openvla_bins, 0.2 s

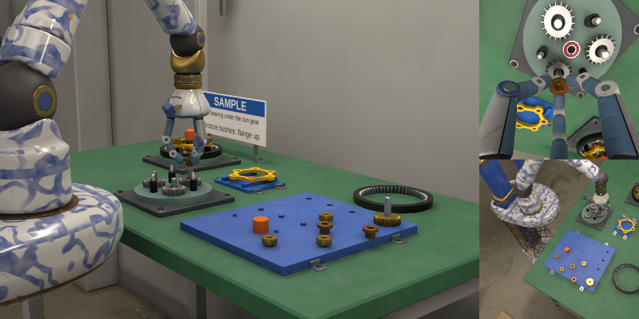R -108 -6 1459, 0 98 22, -61 -17 77, 22, tips 0 -19 146, 17 9 146, -16 9 146. Base. Camera 1223, 0 -98 -22

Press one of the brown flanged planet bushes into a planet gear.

128 130 129 128 128 128 13 128 128 128 128 128 128 128 128 128 128 128 128
